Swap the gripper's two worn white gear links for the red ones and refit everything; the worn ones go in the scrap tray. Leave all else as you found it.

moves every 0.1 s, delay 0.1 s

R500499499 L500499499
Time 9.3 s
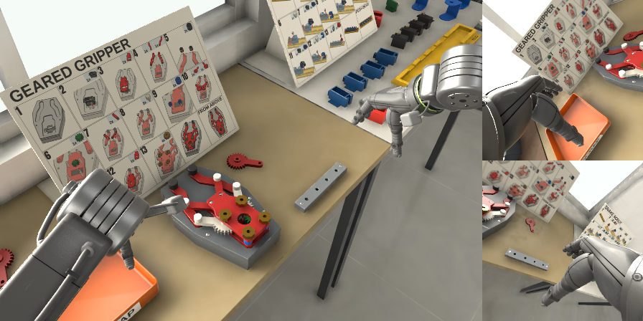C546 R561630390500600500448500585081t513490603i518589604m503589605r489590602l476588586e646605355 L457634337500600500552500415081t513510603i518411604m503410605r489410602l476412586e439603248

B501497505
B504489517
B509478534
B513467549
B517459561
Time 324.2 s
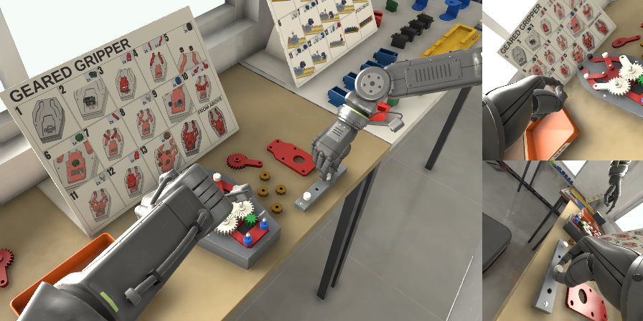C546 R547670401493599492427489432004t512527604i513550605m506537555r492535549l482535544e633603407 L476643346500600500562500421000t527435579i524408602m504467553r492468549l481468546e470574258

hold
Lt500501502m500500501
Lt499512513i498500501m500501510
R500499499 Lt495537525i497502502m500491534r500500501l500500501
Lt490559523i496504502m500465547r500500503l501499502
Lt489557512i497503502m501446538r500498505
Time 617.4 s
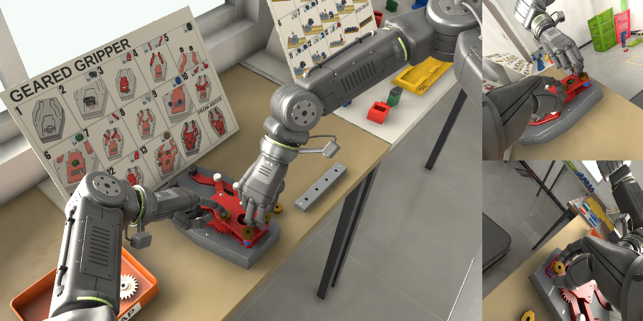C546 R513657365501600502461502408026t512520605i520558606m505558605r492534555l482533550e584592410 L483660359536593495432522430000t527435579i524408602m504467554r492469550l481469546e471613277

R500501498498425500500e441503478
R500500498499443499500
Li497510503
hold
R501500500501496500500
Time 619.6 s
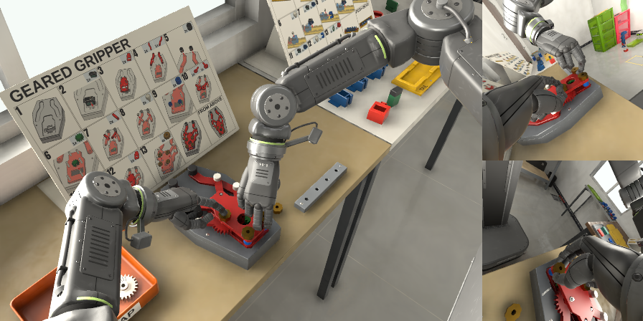C546 R513658365501600502460502409016t512526604i521554605m505555605r492534552l482533546e585585409 L484660358536593495432522430000t527435579i523408601m504467554r492469550l481469546e471614277

R499500499498555502500i498493498r500500498l500500498
R500499499499544502500r500500498e486439473 Li498511503
R502499498498534501500r500501498l500501498e490462482 Li498511503
R502499498498528500500
R501499498499526500500e514526515
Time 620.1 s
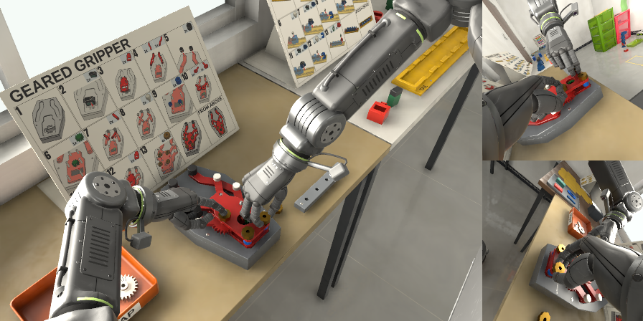C546 R513658365501600500410501457015t511526604i520553605m505554604r492534548l482534543e585568403 L483660359536593495432522430000t527435579i524407601m504467554r492469550l481469546e471614277

R500499499500526500500e516540520 Li497512504
R500499500501531500500t505511497r500501499l500501499e512545518
R500499500501546500500
R500499500501561500500 Li497511503
R499499500500572501500e458516492
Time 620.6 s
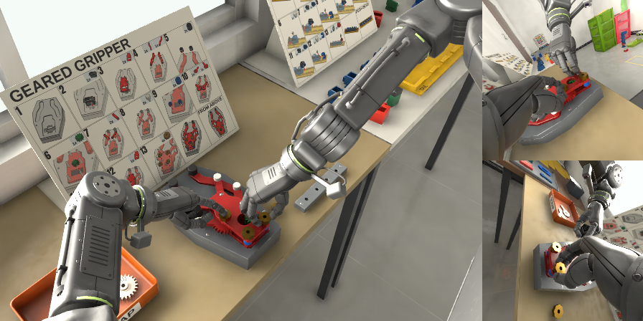C546 R513658364502600500400502497013t511527604i520552605m505553604r492535547l482535542e587583409 L483660359536593495432522430000t527435579i524408602m504467554r492469550l481469546e471613277

R499499500500577502500e438491476
R499499499501578501500e424464456 Li497510503
R500499499502579500500t502510497r499501499e421447438 Li497509503
R500499500503579499500e427442424
R500499500503572499500e442451424
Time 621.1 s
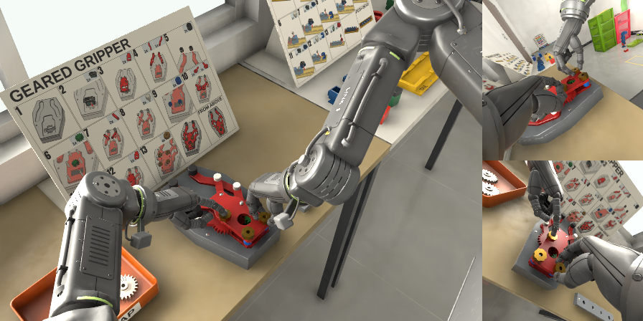C546 R513658364500600498448502585013t510527604i520552605m505553604r491536547l482535542e561571393 L483660359536593495432522430000t527435579i524408602m504467554r492469550l481469546e471613277

R501499500503550500500e463468444
R501499500502528500500 Li497509503
R501499500
Rt505512497
Rt505511497 Li498509503
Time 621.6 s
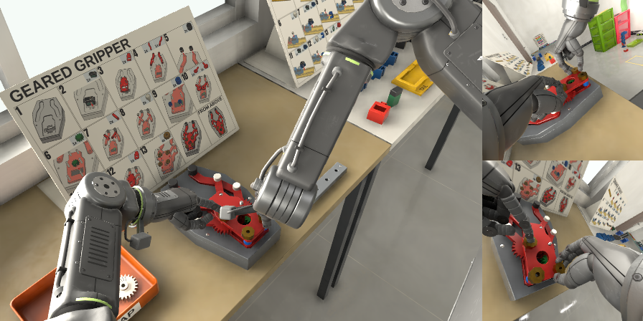C546 R513658364500600500500500600015t510526604i521553605m505553604r491536547l482535542e552563379 L483660358536593495432522430000t527435579i524407602m504467554r492469550l481469546e471613277

Rt504507499i499495499m500498500
R500499500500499500500t502503500i499498500m500499500 Li498509502
R500499500500497500500t499500500i500500499m500500499
R500499500500494500500t499499500i500501500m500501500 Li498510502
R501499500500490500500i500502500m500502500 Li498510503
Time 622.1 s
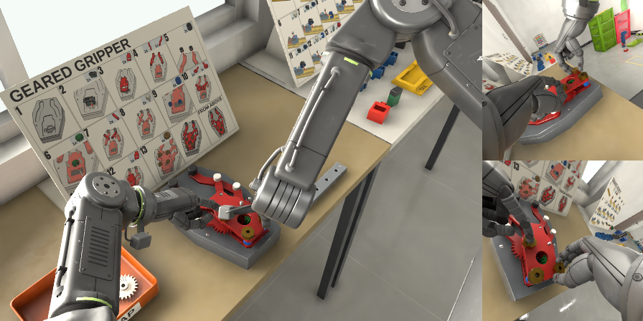C546 R512658364500600500499500600017t510524605i521554605m505554604r491536547l482535542e552563379 L483660358536593495432522430000t527435579i524407601m504467554r492469550l481469546e471613277

R501498500500474500500t500498499i500502500m500503500 Li498511503
R501498500500453500500t500497500i500503500m500503500e525496522
R501498500500436500500t500497500e539500536
R502499499500426500500t500499500m500499500e554518555
R502499498499423500500m500499500e569538567
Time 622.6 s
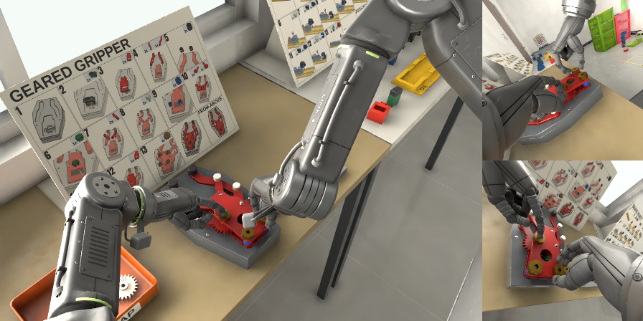C546 R512657365501600500440500580024t510521604i521558606m505557605r491536547l482535542e563562388 L483660358536593495432522430000t527435579i524407601m504467554r492469550l481469546e471613277

R502499499500422500500t501500500i500501500m501500500r500500501l500500502e579556569 Li497512504
R502499501500424501500t502499500m500501500r500498505l500499503e578560556
R502499502500426502500m500501500l500499502e566547538
R501499502499432502500l501498503e541520517
R499498501499440502500r500500502e518499504
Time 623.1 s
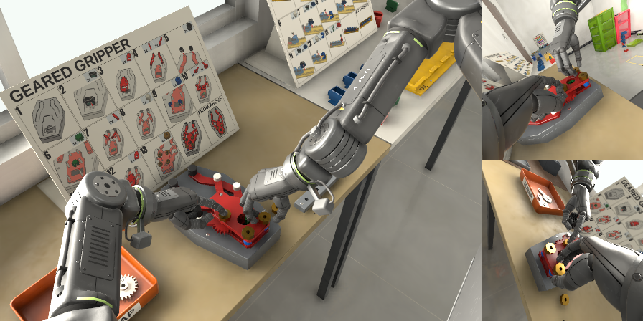C546 R513657364503600501401503488026t512520604i521559606m505559605r491534551l482534545e588580409 L483660359536593495432522430000t527435579i524408602m504467554r492469550l481469546e471613277

R497498501499448503500e508504503
R496498501499452503500m500499500l500500501e506528508 Li497510503
R497498501498447502500i499500500r500500501l500500501e500549510
R500500500498438500500r500500502l500500501
R501500499498430500500l500500501
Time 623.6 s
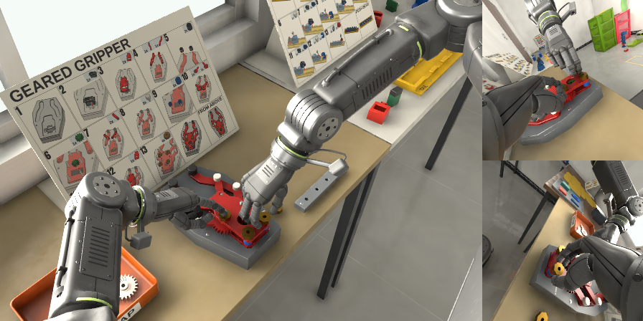C546 R512657365501600502428503430026t512520604i520559606m505558605r491534553l482533547e590590411 L483660359536593495432522430000t527435579i524408602m504467554r492469550l481469546e471613277

R501500498498425500500l500500501e458528492
R500500497498422500500m500501500l500500501e445513484
R500501497498424500500r500499501l501500501e439494477
R500500498499443500500l501500501e449486478
R500500499500467499500
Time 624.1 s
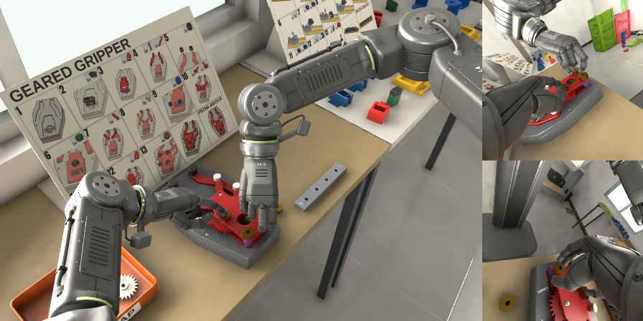C546 R513658365500600500522500403026t512520604i520559606m505559605r491534555l482533549e571595406 L483660359536593495432522430000t527435579i524408602m504467554r492469550l481469546e471613277

R500499500l500500501
hold
R500499500500499500500
hold
hold
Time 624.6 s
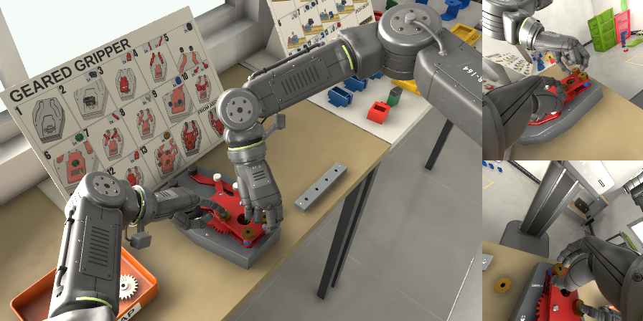C546 R512657365500600500541500409026t512520604i520559606m505559605r491534555l482533550e568593404 L483660359536593495432522430000t527435579i524408602m504467554r492469550l481469546e471613277

hold
R501500500501501500500t501504500i500494500m500496500 Li497511503
R501500500501503500500
R501500499500507500500t500504500m500496500
R500500499500514500500t500503499i500498499m500499499
R500500500500533500500t501508498i500496499m500497499r500500498l500500498e523496510
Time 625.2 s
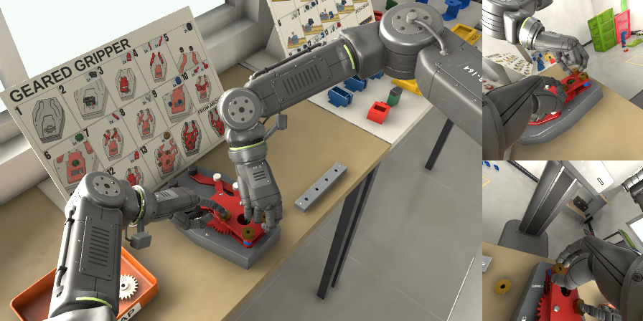C546 R513658364500600500535500406019t512523604i520554606m505555605r491534555l482533550e569593404 L483660359536593495432522430000t527435579i524408602m504467554r492469550l481469546e471613277

R500500500500553500500t501511497i499495498m500496498l501500498
R501500500500569501500m500496499r500500497e547483515
R500500500500575501500t501510497i499493498m500495499l501501498
R500499500499572501500t502512497i499492498r500500498e534462502
R499499499499567502500t503513497m500493498r500500498l500500498
